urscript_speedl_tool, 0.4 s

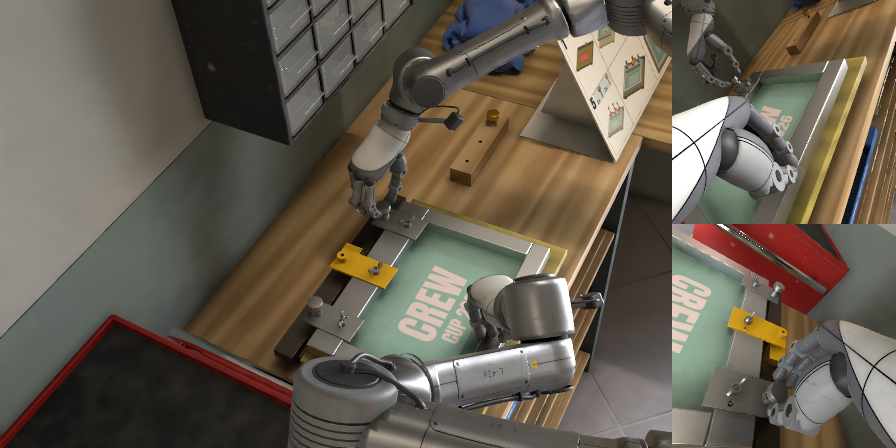R -31 1026 1001, -1 100 1, -77 0 -64, 26, tips 15 30 134, 26 72 135, 7 72 135, -11 44 71. L 136 1048 735, 0 100 1, 36 1 -93, 0, tips 18 -44 133, 24 -56 134, 6 -58 134, -11 -61 131. Base. Camera 1926, -8 73 68, 99 11 0

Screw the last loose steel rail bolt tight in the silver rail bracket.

speedl(in_tool([0.001, 0.001, -0.001, -0.01, 0.01, -0.23]), a=5) # right
rq_move(192) # right
set_thumb([0.000, 0.000, 0.000]) # right
set_index([0.000, 0.000, 0.000]) # right
set_middle([0.000, 0.000, 0.000]) # right
set_ring([0.000, 0.000, 0.000]) # right
speedl(in_tool([0.000, 0.000, 0.000, 0.00, 0.00, 0.00]), a=5) # left
rq_move(252) # left
set_thumb([0.000, 0.000, 0.000]) # left
set_index([0.000, 0.000, 0.000]) # left
set_middle([0.000, 0.000, 0.000]) # left
set_ring([0.000, 0.000, 0.000]) # left
set_base([0.000, 0.000, 0.000])
